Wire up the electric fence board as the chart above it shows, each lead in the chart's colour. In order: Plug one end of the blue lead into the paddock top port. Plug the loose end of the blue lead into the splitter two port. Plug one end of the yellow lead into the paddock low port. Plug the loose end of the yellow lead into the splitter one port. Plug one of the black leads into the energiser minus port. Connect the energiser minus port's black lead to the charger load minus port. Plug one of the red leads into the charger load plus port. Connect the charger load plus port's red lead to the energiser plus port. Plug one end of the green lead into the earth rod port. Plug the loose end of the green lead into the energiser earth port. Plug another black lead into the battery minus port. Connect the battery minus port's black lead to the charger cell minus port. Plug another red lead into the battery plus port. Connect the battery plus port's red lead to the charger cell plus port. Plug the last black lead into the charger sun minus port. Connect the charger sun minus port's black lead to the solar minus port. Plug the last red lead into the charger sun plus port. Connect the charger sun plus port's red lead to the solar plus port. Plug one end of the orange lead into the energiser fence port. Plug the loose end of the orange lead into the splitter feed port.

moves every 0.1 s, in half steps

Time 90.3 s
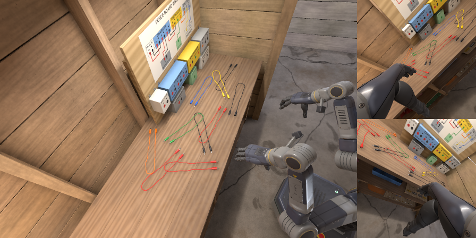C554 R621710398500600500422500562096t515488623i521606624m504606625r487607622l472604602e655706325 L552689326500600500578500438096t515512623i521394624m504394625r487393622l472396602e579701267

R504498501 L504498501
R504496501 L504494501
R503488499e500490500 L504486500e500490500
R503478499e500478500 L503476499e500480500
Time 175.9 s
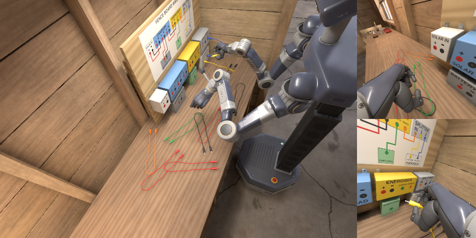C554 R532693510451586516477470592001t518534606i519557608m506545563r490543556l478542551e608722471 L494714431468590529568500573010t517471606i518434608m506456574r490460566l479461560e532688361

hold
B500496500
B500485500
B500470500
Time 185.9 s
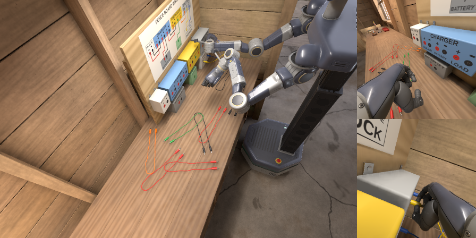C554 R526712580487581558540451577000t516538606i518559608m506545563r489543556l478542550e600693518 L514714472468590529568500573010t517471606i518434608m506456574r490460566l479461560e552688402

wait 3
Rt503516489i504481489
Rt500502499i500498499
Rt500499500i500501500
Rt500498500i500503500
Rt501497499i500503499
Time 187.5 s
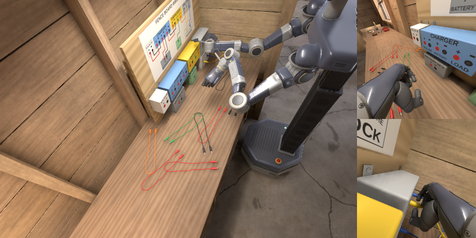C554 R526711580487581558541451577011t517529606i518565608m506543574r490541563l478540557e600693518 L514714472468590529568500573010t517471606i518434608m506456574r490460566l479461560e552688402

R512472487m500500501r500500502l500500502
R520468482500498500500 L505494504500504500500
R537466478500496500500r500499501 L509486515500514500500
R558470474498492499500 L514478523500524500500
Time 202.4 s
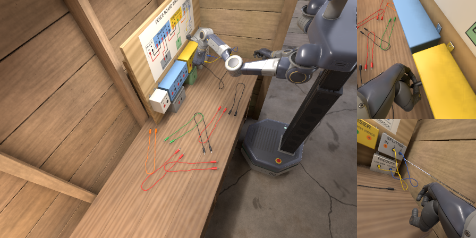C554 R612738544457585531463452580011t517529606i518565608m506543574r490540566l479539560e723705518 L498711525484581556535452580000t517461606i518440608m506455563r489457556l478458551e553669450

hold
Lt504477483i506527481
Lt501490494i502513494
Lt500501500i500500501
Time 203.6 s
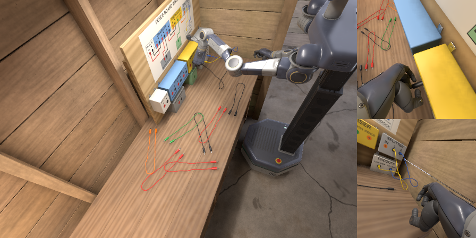C554 R613738544457585531463452580011t517529606i518565608m506543574r490540566l479539560e723705518 L498711524484581556535452580010t517471606i517434607m506457572r490459563l478461557e553669450

L503496493500502500500r500500502l500500502
L504494489498504499500
L503488486497508501500
L506478485497514503500r500501501l501500501
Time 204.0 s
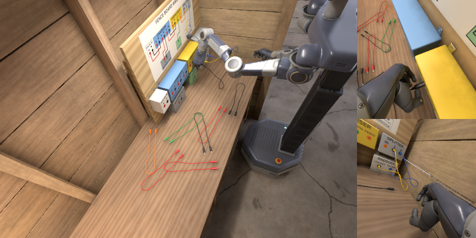C554 R613738544457585531463452580011t517529606i518565608m506543574r490540566l479539560e723705518 L499710523486582555539453579010t517471606i517435608m506456574r490459564l478461558e552669448

L519468480494518504500l501500501
L538460474494524504500r500501501
L560464475493534506500r500500501l500500501
L578476478492544510500r500500501e484510448
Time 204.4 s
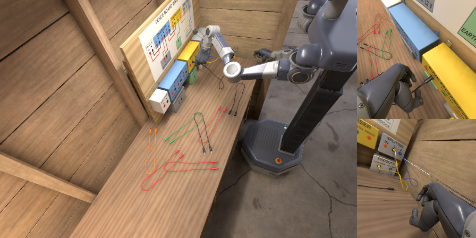C554 R612738544457585531463452580011t517529606i518565608m506543574r490540566l479539560e723705518 L509703518494584553557459571010t517471606i517435608m506456574r490460566l479461559e549670440

L588484479490548513500e488510450
L587488481490550513500e491510453
L587492483493550512500e494512461
L586492485493550512500e495510464
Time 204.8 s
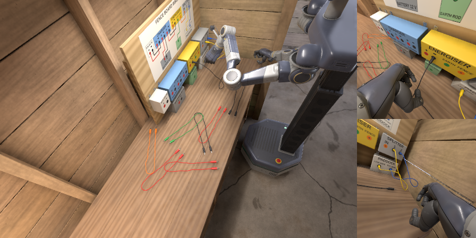C554 R613738544457585531463452580011t517529606i518565608m506543574r490540566l479539560e723705518 L528700514504588548583470547010t517471606i517435608m506456574r490460566l479461560e547672429

L586490489494550515500e496504468
L586492496497550514500e497500480
L583494518498550514500
L580494543500550515500
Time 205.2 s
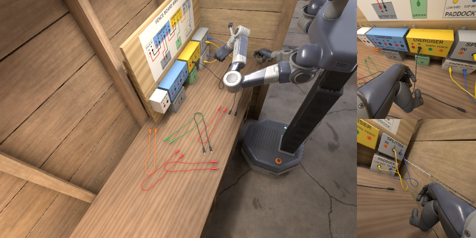C554 R613738543457585531463452580011t517529606i518565608m506543574r490540566l479539560e723705518 L546699516511590543598482513010t517471606i517435608m506456574r490460566l479461560e546672426

L574496573501548513500e505492545
L567498596502544512500e511488565
L558504608504542512500e516492571
L553510610506540511500e523498572
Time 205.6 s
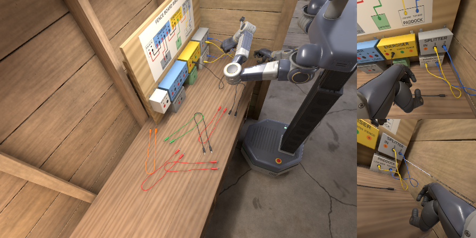C554 R613738544457585531463452580011t517529606i518565608m506543574r490540566l479539560e723705518 L560700537516590539597491479010t517471606i517435608m506456574r490460566l479461560e549671439

L542530603506536511500e525508562
L533552595507534509500e525522549
L520582573506526507500e522534531
L508604544505518504500e519546512
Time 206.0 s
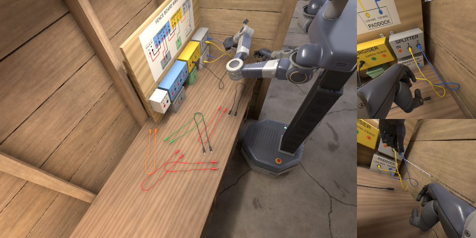C554 R613738544457585531463452580011t517529606i518565608m506543574r490540566l479539560e723705518 L567714556520590538591498458010t517471606i517435608m506456574r490460566l479461560e554674450

L503618520506510502500e518558499
L500622506504506501500e518562492
L498612499e518554492
L499594497502502501500e517544494
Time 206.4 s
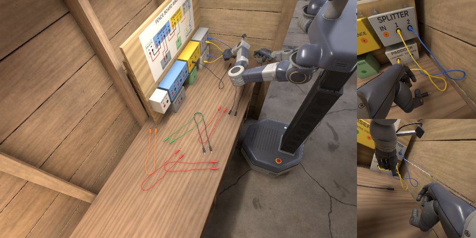C554 R613738544457585531463452580011t517529606i518565608m506543574r490540566l479539560e723706518 L567738558521590538588499453010t517471606i517435608m506456574r490460566l479461560e558686450

L500568496e515532495
L500546496e512522498
L501524498
L501510498
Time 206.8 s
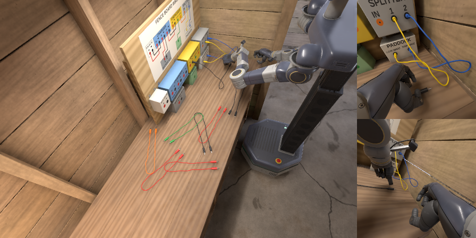C554 R613738544457585531463452580011t517529606i518565608m506543574r490540566l479539560e723705518 L567747558521590539588500453010t517471606i517435608m506456574r490460566l479461560e560691449

hold
hold
hold
L505514504500504500500
L509528510500508500500
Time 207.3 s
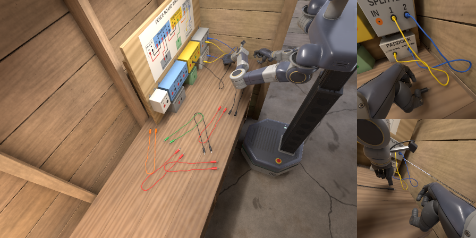C554 R613738544457585531463452580011t517529606i518565608m506543574r490540566l479539560e723705518 L567749558521590538588500452010t517471606i517435608m506456574r490460566l479461560e561692449

L511532511
L510526508502504501500
L507522503
L503518499500502500500
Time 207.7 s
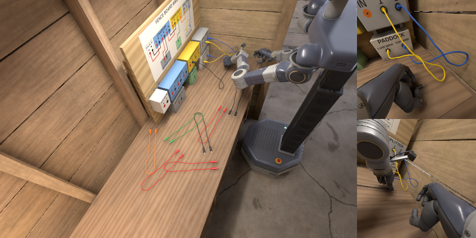C554 R613738544457585531463452580011t517529606i518565608m506543574r490540566l479539560e723705518 L569755560523590538586500449010t517471606i517435608m506456574r490460566l479461560e564694451

L499516497e502500505
L501516498
L501514498
L501510498
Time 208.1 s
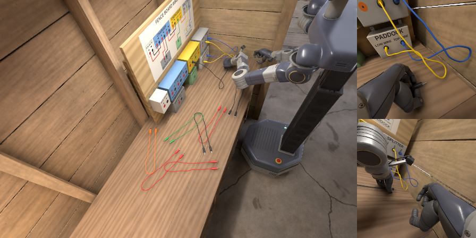C554 R613738544457585531463452580011t517529606i518565608m506543574r490540566l479539560e723705518 L569759560523590538585500448010t517471606i517435608m506456574r490460566l479461560e564695452

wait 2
Lt500501501
hold
Lt500496501i500505501
hold
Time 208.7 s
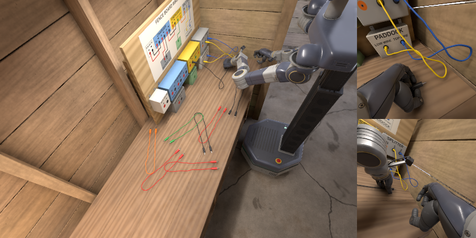C554 R613738544457585531463452580011t517529606i518565608m506543574r490540566l479539560e723705518 L569759560523590538585500448007t518469607i518437608m507456574r490460566l479461560e565695452

Lt500496500i501505500
Lt500497500i501506500
hold
Lt500499500i500503500
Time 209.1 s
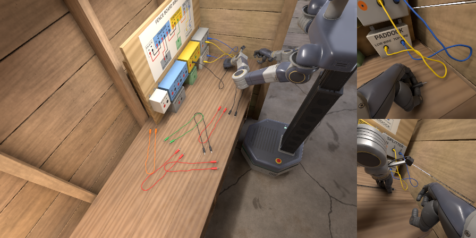C554 R613738544457585531463452580011t517529606i518565608m506543574r490540566l479539560e723705518 L568759560523590538585500448002t518467607i519442609m507456574r490460566l479461560e565695452

Lt500499498i500503498m500500499r500500499l500500499
Lt500494496i501507495m500500497r500500497l501500497
Lt501490494i502510493
Lt501494497i501506497m500500497r500500497
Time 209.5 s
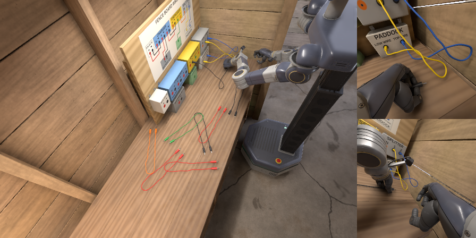C554 R613738544457585531463452580011t517529606i518565608m506543574r490540566l479539560e723705518 L569760560523590538585500448001t518466605i519443607m507456571r490460563l479461557e565695452

Lt501496499i501504499m500500497r500500497l501500497
Lt500496499m500500497
L501498498m500500497r500500497
Lm500500497r500500497l500500498
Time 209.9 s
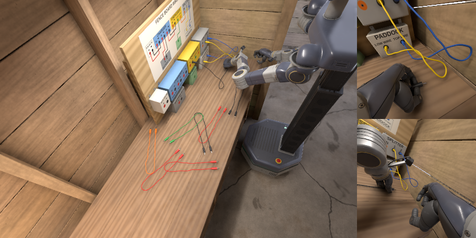C554 R613738544457585531463452580011t517529606i518565608m506543574r490540566l479539560e723705518 L569759560523590538586500448001t518466606i519443608m507456568r490460560l479461555e565695452

hold
Lm500500497r500499497l500499498
hold
hold
L500500500m500499498r499499499l500499499
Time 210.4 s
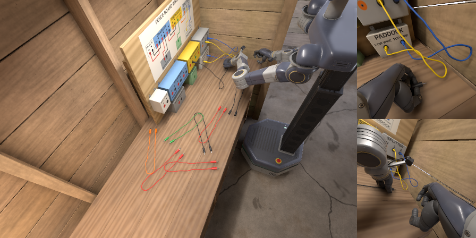C554 R613738544457585531463452580011t517529606i518565608m506543574r490540566l479539560e723705518 L568759560523590538586500448001t518466606i519443608m507456564r490459557l479460552e565695452

hold
Lt501495498i501506498r499499499
Lt501494497i501507497r500498499l500499499
L501498498t501496498i500505498
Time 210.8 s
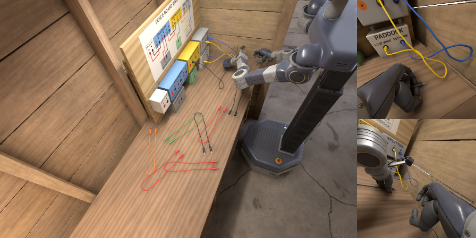C554 R613738544457585531463452580011t517529606i518565608m506543574r490540566l479539560e723705518 L568759561523590538586500448001t518466606i519443608m507455563r490458556l478458551e565695452

L503492499t501495498i501506497
L503484499t501496498i501505497
L501472498
L501460496
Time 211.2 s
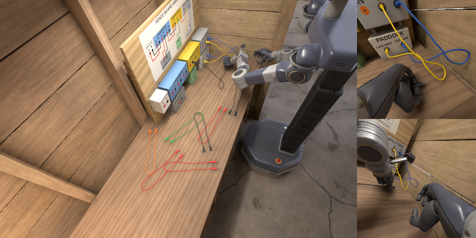C554 R613738544457585531463452580011t517529606i518565608m506543574r490540566l479539560e723705518 L569755561523590538586500448001t518466606i519443608m507455563r490457556l478458551e564694452

L501442496i500505498e483474500
L501424498e478464500
L499398497e475454503
L501378498e475446503
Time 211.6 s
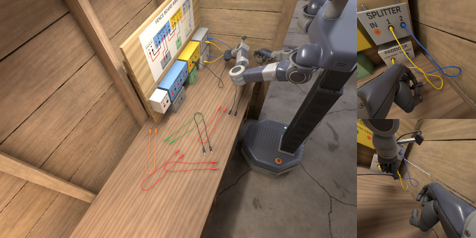C554 R613738544457585531463452580011t517529606i518565608m506543574r490540566l479539560e723705518 L568737561523590538586500448001t518466606i518443608m507455563r490457556l478458551e559687451

L499370493500498500500t500495498i501505497e474438500
L495370485500496500500t500494497i501507496
L489374470498492499500t501493497
L478382452499488497500t501492496i502509495e475448477
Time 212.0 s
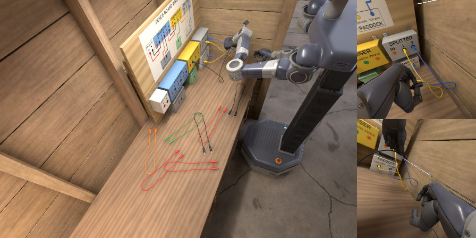C554 R613738544457585531463452580011t517529606i518565608m506543574r490540566l479539560e723705518 L567709556521590538588500452001t518466606i518443608m507455563r490457556l478458551e554675450

L466396435497480497500t501491495e472450463
L453412419498472495500t501489495i502510494e472458452
L440438407499462493500e475472445
L429462402497454490500t501488495i502512494e479486440
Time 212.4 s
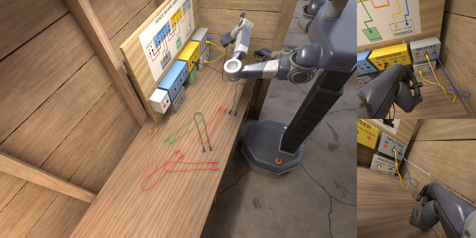C554 R613738544457585531463452580011t517529606i518565608m506543574r490540566l479539560e723705518 L555693539515590542597495474001t518465606i519444608m507455563r490457556l478458551e548666440

L423480402497448490500e483492441
L420494403497446490500e486500443
L420502405500446489500e491506447
L421502408500444489500e493506448
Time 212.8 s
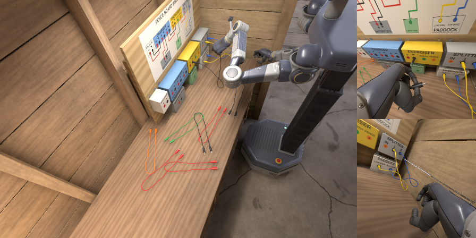C554 R613738544457585531463452580011t517529606i518565608m506543574r490540566l479539560e723705518 L538691518505589545598487514001t518466607i520444608m507455563r490457556l478458551e545665427

L425506409502444490500e496510451
L429510413502444490500e499510461
L436516423503444493500t502490495i501510494e500512468
L443524432503446493500t502488494i501511493e502516475
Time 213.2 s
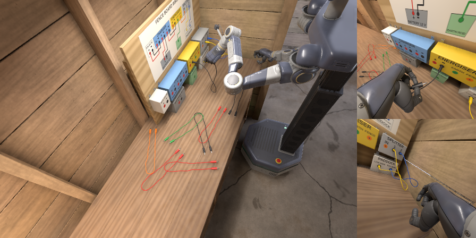C554 R612738543457585531463452580011t517529606i518565608m506543574r490540566l479539560e723705518 L522694500492588547583480552001t518466607i519444608m507455563r490457556l478458551e545668418

L451534439506446491500t502490495i501510494e504522484
L454540449505446493500t501493496i500506496e505526493
L446548463507446494500t501495497i501505497e505526504
L435554478507450494500
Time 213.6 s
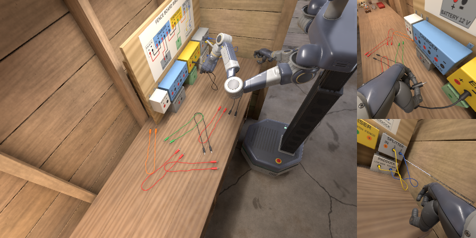C554 R613738543457585531463452580011t517529606i518565608m506543574r490540566l479539560e723705518 L510703491478586545555473579001t518466606i519444608m507455563r490457556l478458551e546673416

L428548501503466497500
L428538523503482499500t501493497i501507496
L441528528502492501500t501492496i501508495
L456516523499496502500t501491496i501509495e501488535
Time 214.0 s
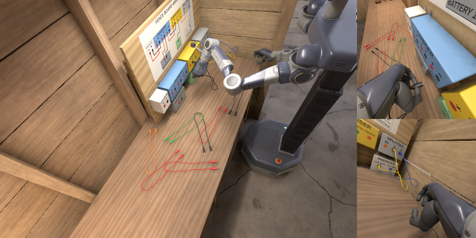C554 R612738544457585531463452580011t517529606i518565608m506543574r490540566l479539560e723705518 L495712494473586543543471585001t518466606i519444608m507455563r490457556l478458551e547675423

L472506517502498501500t501490495i502510494
L485502509502498501500t501488495i502511494
L495500502t501490495i502510495
L497498501t501493497i501506497
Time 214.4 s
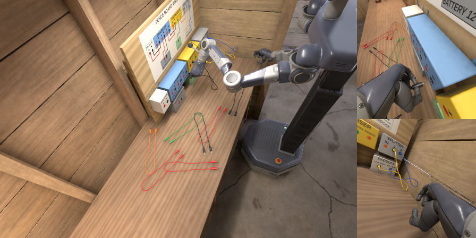C554 R613738543457585531463452580011t517529606i518565608m506543574r490540566l479539560e723705518 L492713496472586543542471586001t518466606i519444608m507455563r490457556l478458551e547674427

Lt501495498i501505497
hold
Li501506497
hold
hold
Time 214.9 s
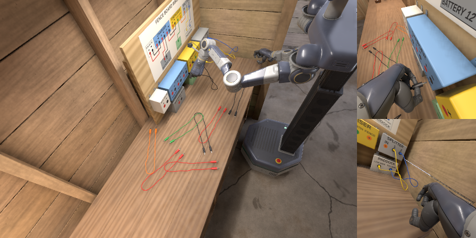C554 R612738543457585531463452580011t517529606i518565608m506543574r490540566l479539560e723705518 L492712496472586543542471586001t518466607i518443608m507455563r490457556l478458551e547674427

L497496501498496495500
L493494506494492489500
L491494507495494491500
L491496505
